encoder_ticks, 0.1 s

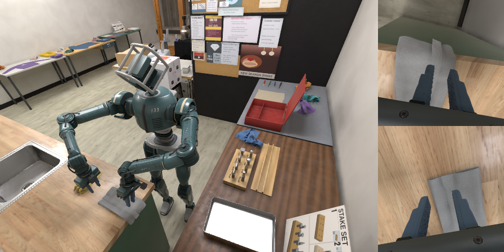R joints 95 38 -105 94 93 -78 -26, 488 -175 180, 0 0 -100, -99 14 0, 34. L joints 92 22 -106 97 76 -69 -20, 491 47 153, 23 -4 -97, 96 -14 24, 22. Torso joints 508. Base. Camera 844 551 1005, -74 -30 -61, -33 94 -7
3128,2483,855,3122,3108,1162,1747,34,3090,2300,841,3147,2918,1263,1824,22,508,0,0,2048

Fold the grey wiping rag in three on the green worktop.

3127,2483,855,3122,3108,1161,1747,34,3079,2341,805,3253,2770,1297,1942,22,508,0,0,2048
